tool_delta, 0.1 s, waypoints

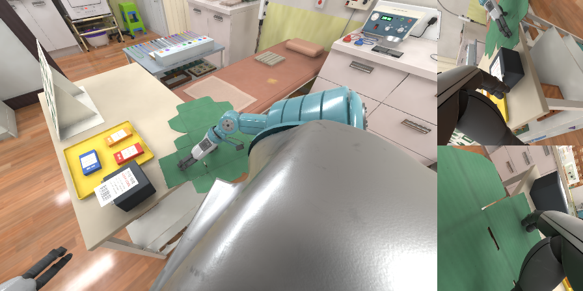R -81 558 368, -24 93 28, -78 -1 -62, 96, tips 16 -37 106, 19 131 106, 4 130 108. L -362 425 -29, -39 90 20, -44 1 -90, 96, tips 15 12 123, 21 -106 124, 4 -106 125. Base. Head -62 52. Camera 555, 0 79 61, 100 0 0

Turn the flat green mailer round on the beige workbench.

R501501509496501489500t505503503i509493505m501499501 L500500500501500500500
